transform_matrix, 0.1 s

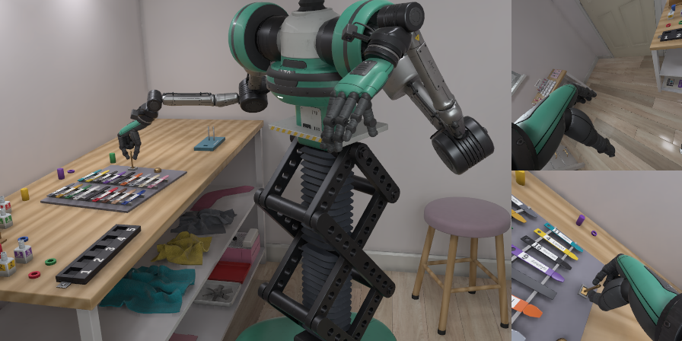R 258 -665 59, 0 -1 -100, 54 -84 0, 4, tips 15 33 124, 16 60 125, 6 44 74, -10 40 66, -21 39 59. L 321 404 333, 0 0 -100, -100 0 0, 96, tips 15 12 123, 21 -106 124, 4 -106 125, -13 -107 122, -28 -104 102. Base. Camera 1012 1027 576, -58 -75 -31, -79 62 -4
right matrix: 0.842 0.539 0.000 0.258 0.539 -0.842 -0.005 -0.665 -0.003 0.004 -1.000 0.059; gripper: 0.004; thumb: 0.015 0.033 0.124; index: 0.016 0.060 0.125; middle: 0.006 0.044 0.074; ring: -0.010 0.040 0.066; little: -0.021 0.039 0.059
left matrix: -0.001 -1.000 -0.002 0.321 -1.000 0.001 -0.002 0.404 0.002 0.002 -1.000 0.333; gripper: 0.096; thumb: 0.015 0.012 0.123; index: 0.021 -0.106 0.124; middle: 0.004 -0.106 0.125; ring: -0.013 -0.107 0.122; little: -0.028 -0.104 0.102
base: 0.000 0.000 0.000

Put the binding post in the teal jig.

right matrix: 0.842 0.539 -0.001 0.258 0.539 -0.842 -0.005 -0.665 -0.003 0.004 -1.000 0.059; gripper: 0.000; thumb: 0.015 0.035 0.124; index: 0.017 0.055 0.125; ring: -0.010 0.040 0.065
left matrix: -0.001 -1.000 -0.002 0.322 -1.000 0.001 -0.002 0.404 0.002 0.002 -1.000 0.333
